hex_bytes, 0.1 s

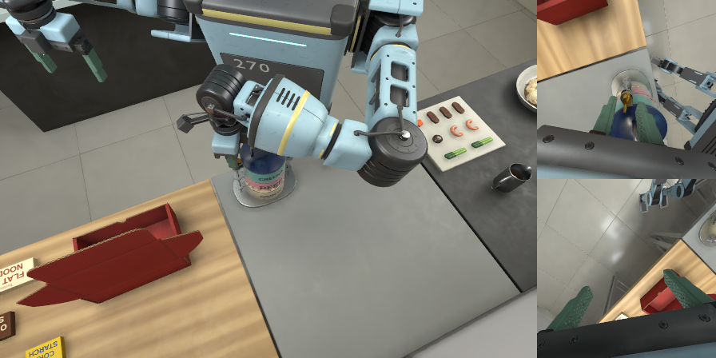R -414 478 525, 0 100 0, 97 0 -24, 110. L -83 621 399, 0 100 0, 12 0 99, 30. Base. Camera 817, -1 88 48, 100 1 0

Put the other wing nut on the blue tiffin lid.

8008008008008008000007FE7FD75C800800800B9A800800800
